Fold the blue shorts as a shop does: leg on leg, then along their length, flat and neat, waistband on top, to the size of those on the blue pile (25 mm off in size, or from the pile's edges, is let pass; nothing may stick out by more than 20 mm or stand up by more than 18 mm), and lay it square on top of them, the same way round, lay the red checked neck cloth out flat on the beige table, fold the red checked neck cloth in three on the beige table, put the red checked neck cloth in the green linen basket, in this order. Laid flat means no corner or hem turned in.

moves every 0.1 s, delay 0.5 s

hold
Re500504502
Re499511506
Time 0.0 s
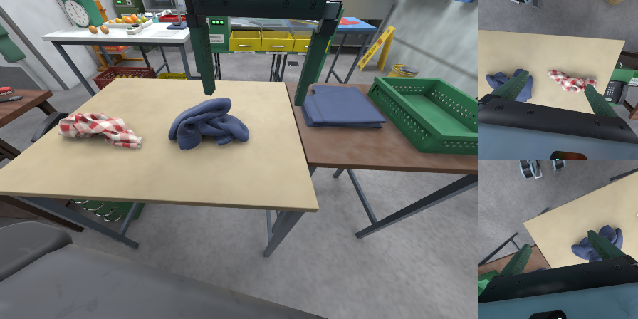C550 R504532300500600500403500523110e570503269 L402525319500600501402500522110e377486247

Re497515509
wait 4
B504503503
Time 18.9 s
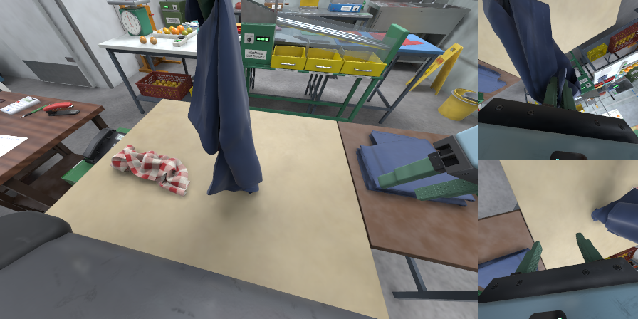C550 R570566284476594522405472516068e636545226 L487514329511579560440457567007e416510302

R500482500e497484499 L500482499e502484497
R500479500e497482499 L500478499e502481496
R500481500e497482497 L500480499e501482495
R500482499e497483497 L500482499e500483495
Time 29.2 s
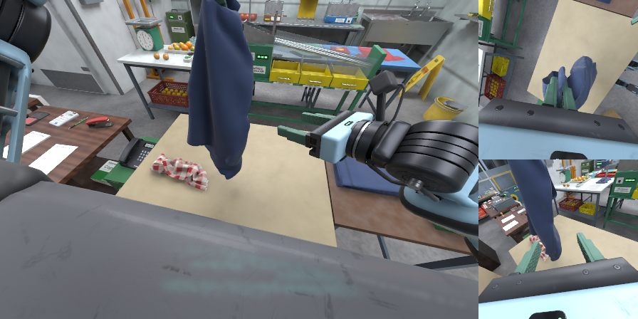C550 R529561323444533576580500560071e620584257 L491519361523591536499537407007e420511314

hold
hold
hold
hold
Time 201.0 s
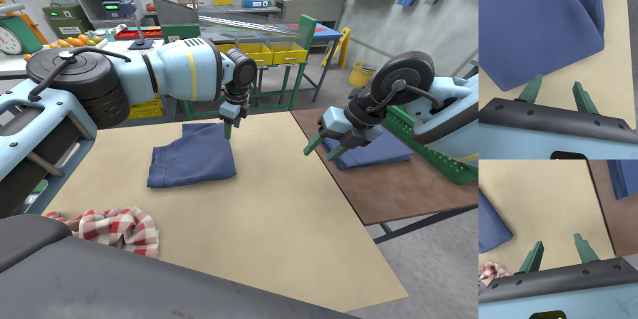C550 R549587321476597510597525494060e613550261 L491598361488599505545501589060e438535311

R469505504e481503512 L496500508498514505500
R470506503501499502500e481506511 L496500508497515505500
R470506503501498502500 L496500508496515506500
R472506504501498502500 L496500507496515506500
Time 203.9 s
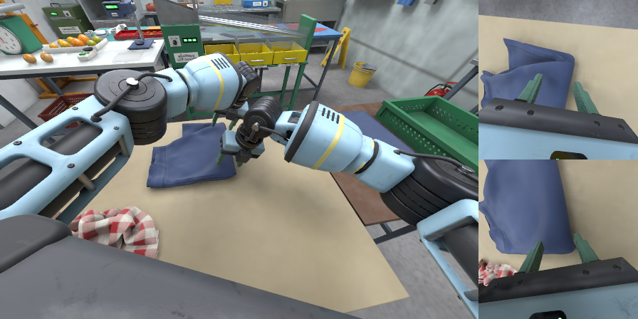C550 R491607330461591515592537515060e576562279 L481605376461591515592537515060e455543309

R499505500 L500505500
R500506499 L500506500
R500506499 L500506500
R500506500 L499506501
R500506500 L500506501
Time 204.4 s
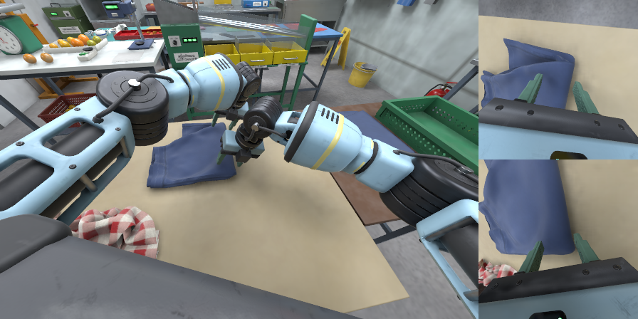C550 R491607330461591515592537515060e576563279 L481605376461591515592537515060e455543309

R500505500 L500505500
R500503500499500500500 L500504499
L500502500
hold
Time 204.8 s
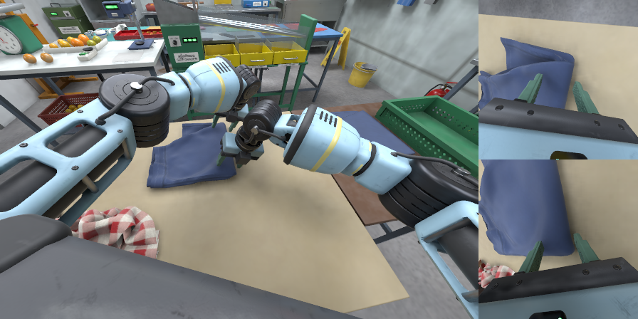C550 R491609330461591515592537515060e576564279 L481608376461591515592537515060e455545309

hold
R499503500501500497482 L499502500500500496482
R498505500502500493500 L497504499501500493500
R496505500502500491500 L496505499501500491500
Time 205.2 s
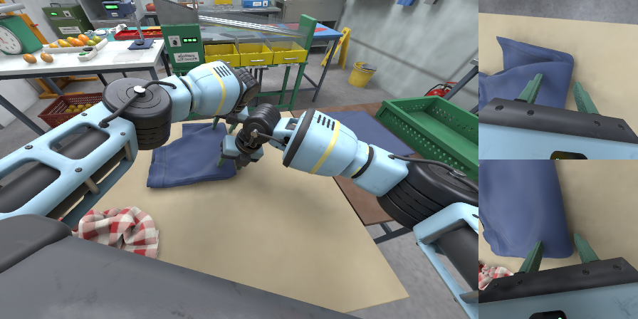C550 R491611330461591514592537515060e576565279 L481610376461591515592537515060e456546309

R497504500502501491500 L497505499501501491497
R499504500 L499502500501500494490
R500501500501500498500 L500500500
L501500500500500500509
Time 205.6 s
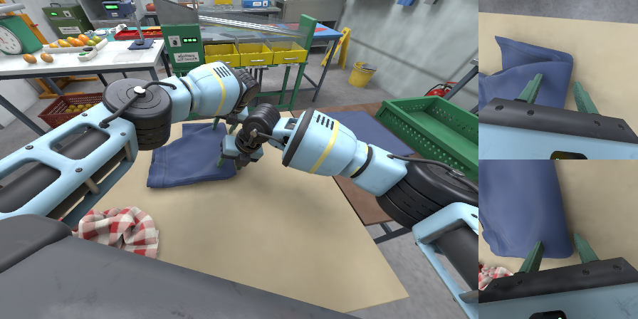C550 R491612330463592515593534515046e574564279 L480610376464592515593534515049e451545310

R500500500
hold
hold
hold
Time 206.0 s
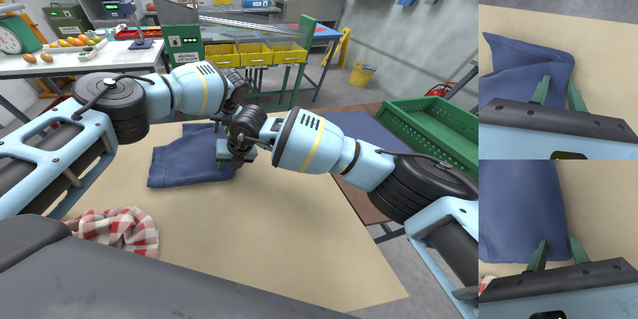C550 R490613330473595517596525515042e571562280 L480612376473595517596524516033e444544311

R499500500500500496490 L499500500500500496490
R498499500501500492490 L498500500501500492490e480493501
R496498499501500490490 L496499500502500490493
R497499499501500490495 L497499499502500490500
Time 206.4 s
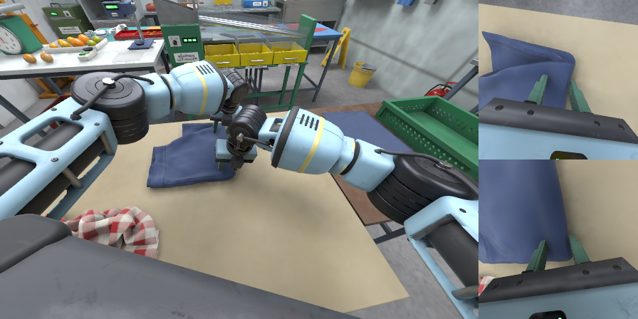C550 R490613330473595517596524516042e570562280 L480612376473595517596524516042e444544311

R498500500501500491500 L497500499501500491500
R497499500501500492500 L497499500501500491500
R498499500501500494500
hold
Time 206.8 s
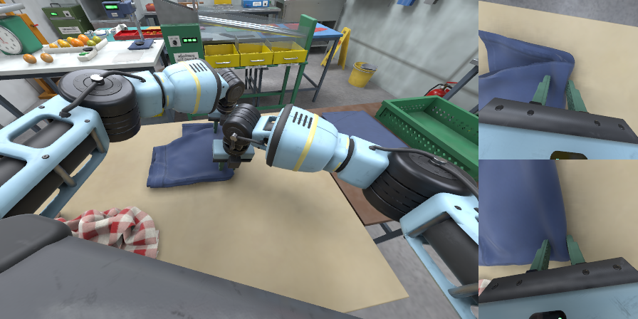C550 R489613330482597518598515516031e566559282 L479612376482597518598515516032e437542312

hold
hold
hold
hold
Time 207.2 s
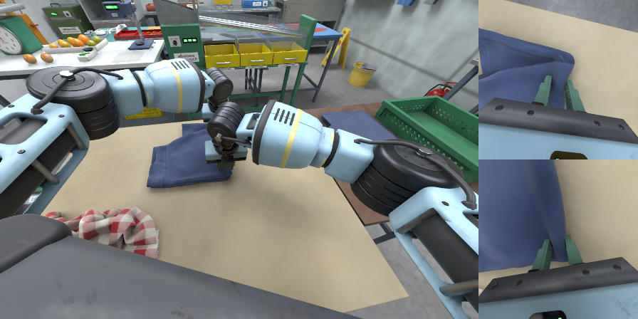C550 R488612330493598520599504516027e560556283 L478611376493598520599503516027e429542311

hold
hold
R499501500 L499501500
hold
hold
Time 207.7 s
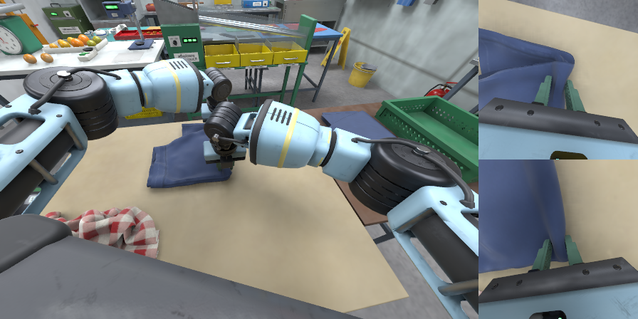C550 R488612330494598520599503516027e559556283 L478611376493598520599504516027e429542311

hold
R498501500500500501495 L498501500500500500495
R496501499 L496501500
R497501499500500500495 L496501500500500500495
hold
R500501501500500500495 L500502500500500500495
hold
R500501500500500500495 L500501500500500500495
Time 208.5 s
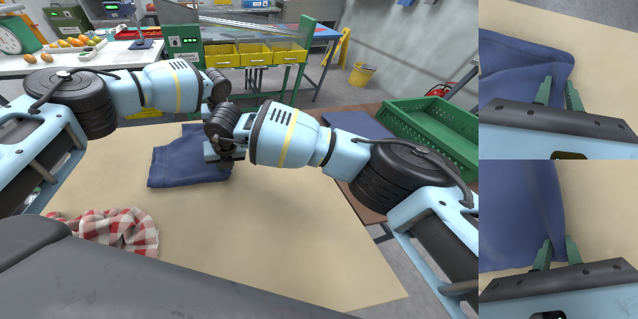C550 R487612329493598520599504516023e559556283 L477611376493598520599503516023e428542311

hold
hold
hold
R500501501500500500495 L499502500500500500496
